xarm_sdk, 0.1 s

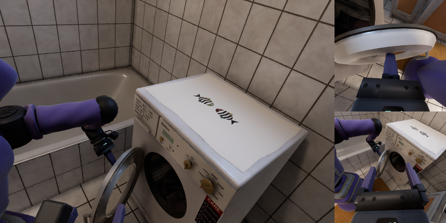R 387 -24 954, -5 95 -30, 96 13 26, 68. L 288 360 596, 68 -36 -64, -48 -88 0, 0. Camera 467 -182 1291, -1 81 -58, 98 13 16
right.set_servo_cartesian([387.2, -24.1, 953.9, 138.8, -66.9, 136.7])
right.set_gripper_position(850)
left.set_servo_cartesian([288.0, 360.3, 596.4, -179.8, -50.1, -28.5])
left.set_gripper_position(0)

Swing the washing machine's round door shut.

right.set_servo_cartesian([387.0, -24.0, 954.1, 139.0, -66.8, 136.5])
left.set_servo_cartesian([312.6, 351.3, 597.2, -179.9, -50.7, -25.0])
left.set_gripper_position(5)
